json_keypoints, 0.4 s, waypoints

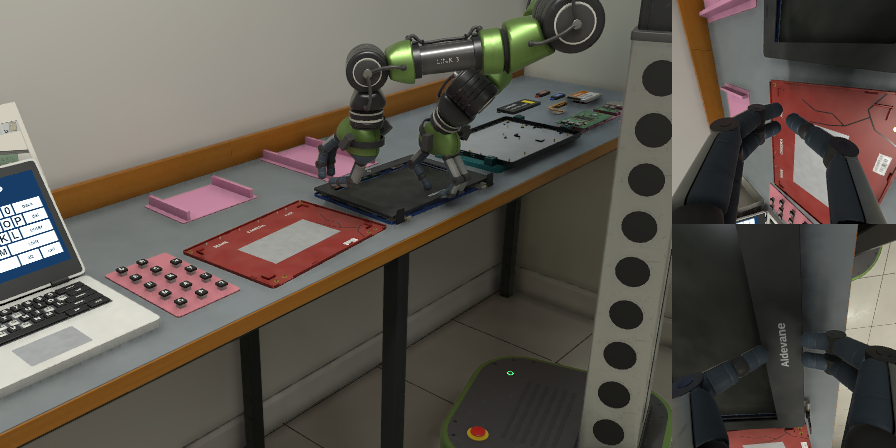R 270 144 17, 1 0 -100, -95 33 -1, 31, tips 0 -24 129, 12 24 131, -12 24 131. L 418 320 89, 61 -21 -77, -73 25 -64, 4, tips 0 11 146, 12 -10 147, -12 -10 147. Base. Camera -241 1607 605, 42 -82 -39, -89 -45 -1
{"right": {"points": [269.4, 144.0, 136.7, 294.6, 135.6, 16.9, 246.4, 152.2, 16.4], "thumb": [0.0, -23.8, 128.8], "index": [11.5, 24.3, 130.5], "middle": [-11.5, 24.3, 130.5]}, "left": {"points": [345.6, 344.6, 181.5, 409.6, 322.9, 81.7, 427.0, 316.9, 97.0], "thumb": [0.0, 10.9, 145.6], "index": [11.5, -10.2, 146.6], "middle": [-11.5, -10.1, 146.8]}, "base": [0.0, 0.0, 0.000]}

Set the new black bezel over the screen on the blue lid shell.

{"right": {"points": [269.3, 144.5, 129.1, 294.7, 136.0, 9.3, 246.2, 152.8, 8.9], "thumb": [0.0, -25.3, 128.8], "index": [11.5, 24.8, 130.5], "middle": [-11.5, 24.8, 130.5]}, "left": {"points": [345.4, 344.6, 181.6, 409.7, 322.8, 82.0, 426.7, 317.0, 96.9], "thumb": [0.0, 10.8, 145.6], "index": [11.5, -9.5, 145.8], "middle": [-11.5, -10.0, 146.8]}, "base": [0.0, 0.1, 0.000]}
